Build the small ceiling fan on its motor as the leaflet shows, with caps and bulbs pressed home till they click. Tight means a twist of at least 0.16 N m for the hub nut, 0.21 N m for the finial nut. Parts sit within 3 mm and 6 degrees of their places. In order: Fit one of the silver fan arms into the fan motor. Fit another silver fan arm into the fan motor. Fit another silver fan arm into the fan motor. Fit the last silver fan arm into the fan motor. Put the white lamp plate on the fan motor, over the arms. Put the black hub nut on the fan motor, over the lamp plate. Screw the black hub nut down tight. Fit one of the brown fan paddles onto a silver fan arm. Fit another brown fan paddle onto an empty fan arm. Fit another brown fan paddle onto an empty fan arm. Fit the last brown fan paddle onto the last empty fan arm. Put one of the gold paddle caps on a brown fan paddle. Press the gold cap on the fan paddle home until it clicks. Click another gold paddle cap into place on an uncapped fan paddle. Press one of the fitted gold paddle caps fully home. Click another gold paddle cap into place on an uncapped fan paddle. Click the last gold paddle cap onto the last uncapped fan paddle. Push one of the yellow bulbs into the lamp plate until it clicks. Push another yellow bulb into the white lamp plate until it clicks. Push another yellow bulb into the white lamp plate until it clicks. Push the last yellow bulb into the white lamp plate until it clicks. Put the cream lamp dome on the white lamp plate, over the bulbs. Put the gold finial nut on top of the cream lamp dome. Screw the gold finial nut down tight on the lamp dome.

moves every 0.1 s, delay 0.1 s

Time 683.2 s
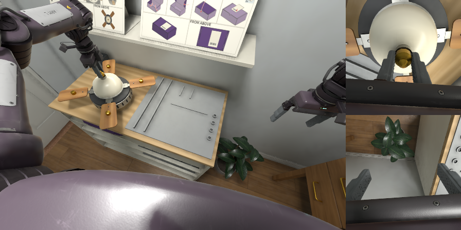C557 R601601306500600500402500518110e620516236 L403614384500600500501500600026e412530310 E510557

L502502497500551500500e504505503
L501502497500551500500
L501502497500551499500e505503503
L501502497499548500500e505508504
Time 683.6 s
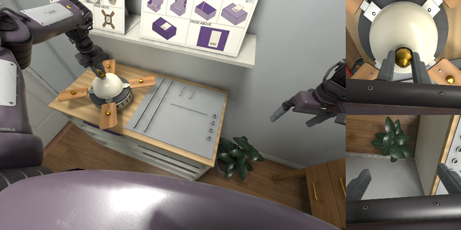C557 R601601306500600500402500518110e620516236 L403614384500600500570500571026e412530309 E510557

L501502497500529500500
L501502497500510499500
hold
hold
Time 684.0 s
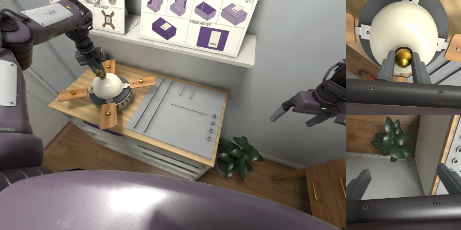C557 R601601306500600500402500518110e620516236 L403615384500600500594500533026e412531310 E510557

L500499498500500500500
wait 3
L500499498500500500511
hold
hold
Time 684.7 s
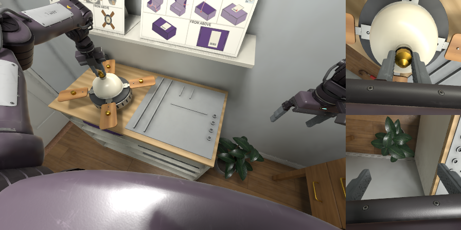C557 R601601306500600500402500518110e620516236 L403615384500600500594500533026e412531310 E510557

hold
L500500497500499500500
L501501497500481500500
L501502497500458499500
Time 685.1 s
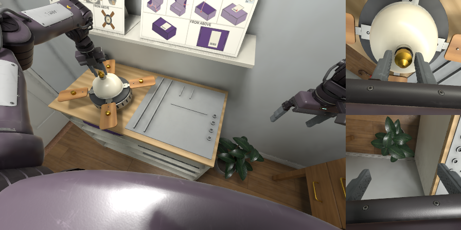C557 R601601306500600500402500518110e620516236 L403615384500600500593500537037e412531310 E510557

L500502497500446500500
L500500497500443500500
L501499497500443500500e504507503
L500499496500443500500
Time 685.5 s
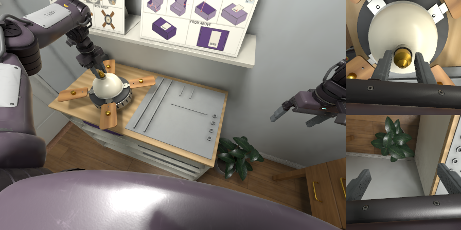C557 R601601306500600500402500518110e620516236 L403615384500600500537500593037e412535310 E510557

L500499497500443500500e506503503
L500500497500444500500
L501499498500444500500e504501502
L500499497500443500500
